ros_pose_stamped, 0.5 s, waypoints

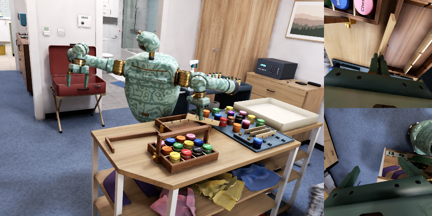R 471 -330 183, 20 1 -98, -93 31 -19, 110. L 411 416 117, -4 17 -98, -65 -75 -10, 4. Base. Camera 1683 562 617, -90 -26 -35, -31 94 10
right_pose: {position: {x: 0.4706, y: -0.3303, z: 0.1835}, orientation: {x: -0.585, y: 0.805, z: -0.056, w: 0.084}}
right_gripper: {position: 0.1100}
left_pose: {position: {x: 0.4114, y: 0.4164, z: 0.1172}, orientation: {x: -0.935, y: 0.343, z: 0.050, w: 0.073}}
left_gripper: {position: 0.0041}
base: {forward: 0.0000, left: 0.0000, turn_left: 0.000}

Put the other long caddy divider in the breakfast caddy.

right_pose: {position: {x: 0.4716, y: -0.3300, z: 0.1838}, orientation: {x: -0.585, y: 0.805, z: -0.055, w: 0.083}}
left_pose: {position: {x: 0.3930, y: 0.3223, z: 0.0905}, orientation: {x: -0.926, y: 0.328, z: 0.172, w: 0.071}}
left_gripper: {position: 0.0003}
base: {forward: 0.0001, left: 0.0000, turn_left: 0.000}
